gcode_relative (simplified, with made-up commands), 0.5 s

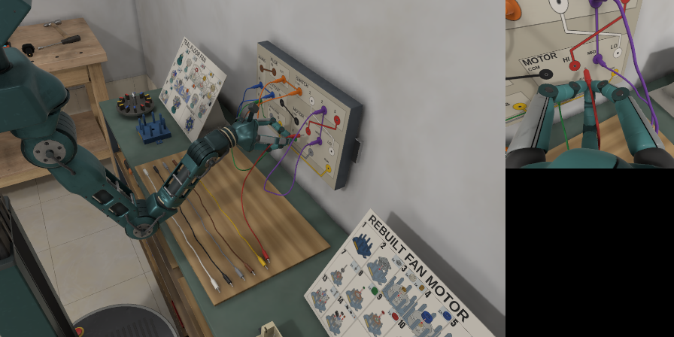R 654 -74 1116, 91 -35 -23, -42 -71 -56, 0, tips 0 -14 151, 8 4 154, -2 1 152. Base. Camera 121 -834 1766, 38 67 -63, 88 -48 2

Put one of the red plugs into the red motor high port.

G91 G1 X22.0 Y3.9 Z1.7 A-0.3 B-0.6 C0.0 S0.0
M100 (thumb) 0.0 5.9 1.0
M100 (index) 3.9 2.5 4.5
M100 (middle) -3.3 2.2 4.2
